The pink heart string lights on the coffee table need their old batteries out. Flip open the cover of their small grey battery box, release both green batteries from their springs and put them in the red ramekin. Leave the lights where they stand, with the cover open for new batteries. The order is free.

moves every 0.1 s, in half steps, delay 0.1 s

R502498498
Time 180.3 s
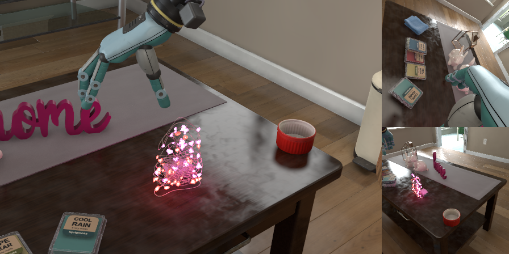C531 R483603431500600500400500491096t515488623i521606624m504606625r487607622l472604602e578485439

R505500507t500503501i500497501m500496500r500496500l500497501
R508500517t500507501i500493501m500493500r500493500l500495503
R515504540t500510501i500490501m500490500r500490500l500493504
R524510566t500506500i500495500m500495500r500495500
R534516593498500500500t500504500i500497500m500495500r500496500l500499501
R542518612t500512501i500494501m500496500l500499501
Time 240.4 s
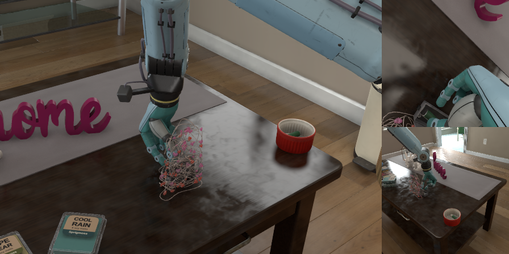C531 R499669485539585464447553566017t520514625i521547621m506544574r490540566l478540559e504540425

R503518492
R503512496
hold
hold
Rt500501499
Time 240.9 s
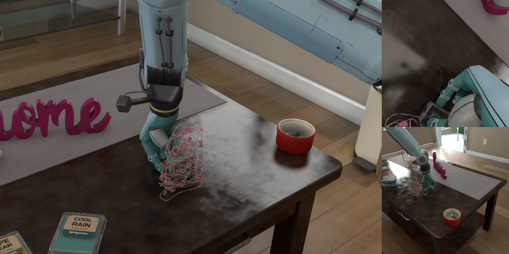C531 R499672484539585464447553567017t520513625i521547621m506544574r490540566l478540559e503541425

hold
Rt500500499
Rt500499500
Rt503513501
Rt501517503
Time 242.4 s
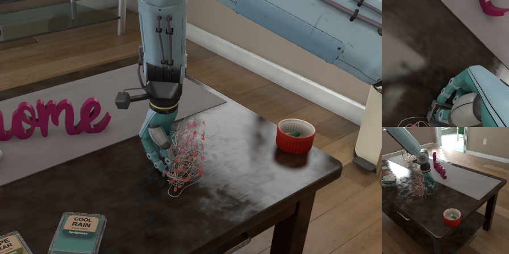C531 R499671484539584463448553567002t511531626i522553623m506544574r490540566l478540559e503541425

Rt507539483i498483491
Rt508539483i497483490
Rt508540482
Rt509540482
Rt510541482
R504510499t512541481
Rt513542480i499483491
R504508499t514543479
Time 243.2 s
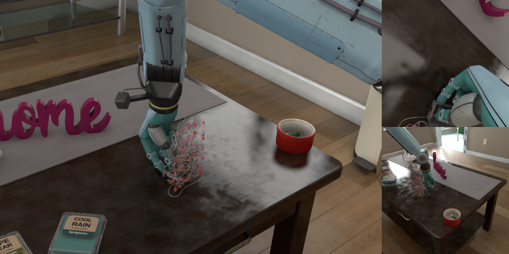C531 R498670484539584463448553567001t511532626i521553623m506544574r490540566l478540559e503540424

R504508499t514543478
R502506498t514543477i498483491
R502506498i498483491
R502506498t514541477i498483491
Rt513539479
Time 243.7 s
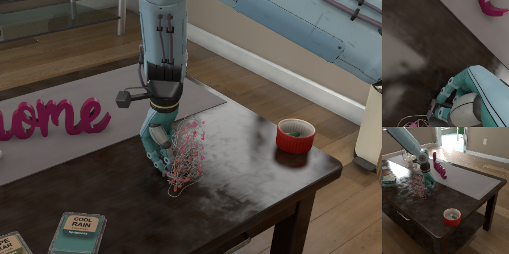C531 R499670484539584463448553567000t515539624i520553623m506544574r490540566l478540559e504540424

Rt511533483
Rt509526488
Rt506516495i501488495
Rt504513497i502492498
Rt502510498i502493498
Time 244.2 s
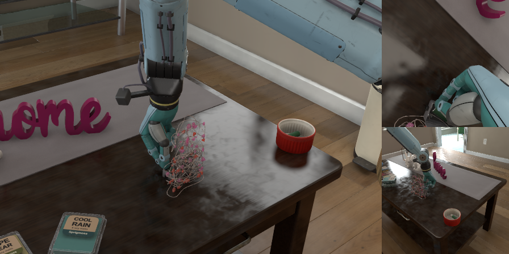C531 R498669485539585464447553567000t521545623i518554623m506544574r490540566l478540559e504539425

Rt501503499i502493497
R505514493t499495501i500492497
R505508495t500489502
R504500497t500488501
R502490500t501490500
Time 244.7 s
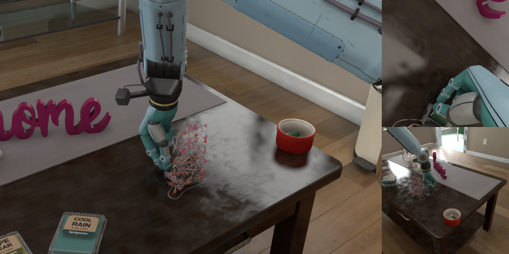C531 R498670485539584463448553567000t520536625i520550622m506544574r490540566l478540559e504540425

R499480504t501497500
R495474505t499504500
R493476507t498508500
R493482507
R495488505t499504499
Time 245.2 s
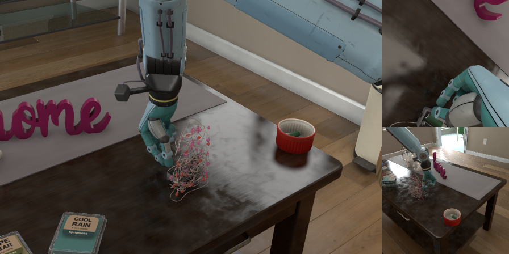C531 R498666486539585464448553567000t520535626i520548622m506544574r490540566l478540559e504538423

R498492502t500503499
hold
hold
hold
R500494502499492504500t498479502i500515503
R497492504499482508500t496463499i495536497
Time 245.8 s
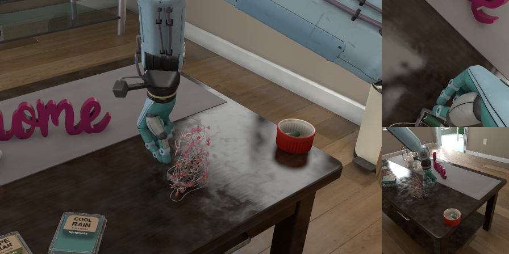C531 R497665486539585464447553567000t519536625i520549622m506544574r490540566l478540559e504538423

R495490505498472514500t496471498i494534495
R493488507495464520500t498487495i496520493e544456562
R493484509495458522500t499502491i498504493e553452574
R494484511495456522500t500504492
R493484509497454524500t500503493
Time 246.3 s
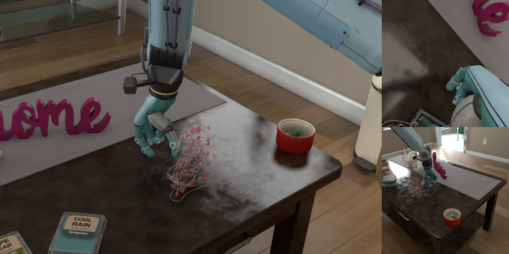C531 R496664488537588470429548552040t515508620i515583615m506544574r490540566l478540559e512531435

R493484509497454524500t500503498i501498499
R495484509497454524500t500507500i501493499m500500498r500500498l501500499
R495484509495456524500t499501497i500501500m500500501r500500501l501499501
R497488508493456521500m500500501r500500501
R497490506493454521500i500504500l500500501
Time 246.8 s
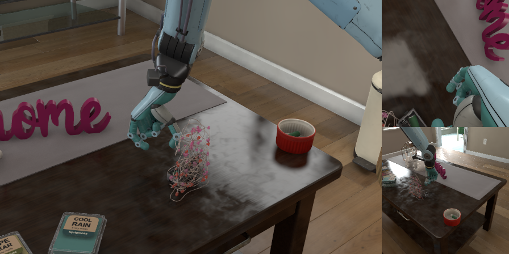C531 R494662490532592478410537525034t515513614i515580613m506544574r490540566l479539559e521526447

R500494502493454519500t500499499i500501500
R504498499491452519500
R506504497492452517500
R508506497492454517500e524518546
R507506495492454517500e522522545
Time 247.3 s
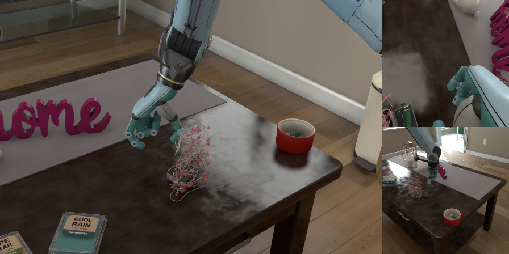C531 R494662491526595483404525493037t515511612i515582613m506544574r490540566l479539560e526528456

R507506495490454517500
R507504495490452517500
R509504495490454515500
R507504495492458513500
R507504495492466511500
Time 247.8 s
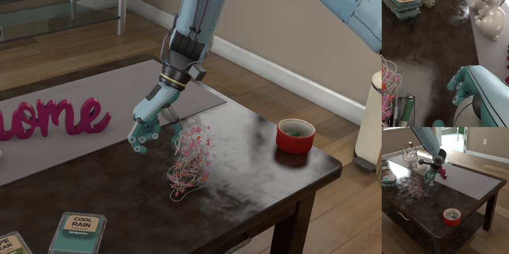C531 R495663490521596484409513461037t515511612i515582613m506544574r490540566l479539560e529533463

R504502497495478507500
R504500497497488504500
hold
hold
hold
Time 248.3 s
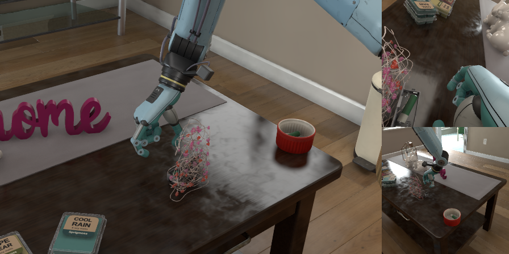C531 R495664490519597484414509449037t515511612i515582613m506544574r490540566l479539560e529535465

R509500493500498502500
R518502484501498504500
R530506474501496506500
R539508465501494506500
R545510462501492506500
